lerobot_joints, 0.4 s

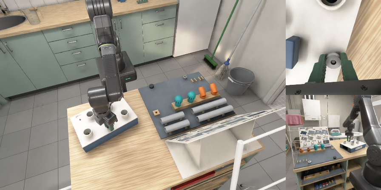R joints 9 45 75 0 60 51, 600 -149 82, 0 0 -100, 86 51 0, 25. Torso joints 467. Base. Camera 1084 -107 800, -64 19 -74, 33 94 -5
{"j1.pos": 8.7, "j2.pos": 44.7, "j3.pos": 75.0, "j4.pos": -0.1, "j5.pos": 60.1, "j6.pos": 50.5, "grip.pos": 23, "t1.pos": 467.2, "forward.pos": 0.0, "left.pos": 0.0, "turn_left.pos": 0.0}

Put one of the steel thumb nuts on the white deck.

{"j1.pos": 8.6, "j2.pos": 44.9, "j3.pos": 75.1, "j4.pos": -0.1, "j5.pos": 60.0, "j6.pos": 68.6, "grip.pos": 11, "t1.pos": 467.1, "forward.pos": -0.1, "left.pos": -0.1, "turn_left.pos": 0.0}
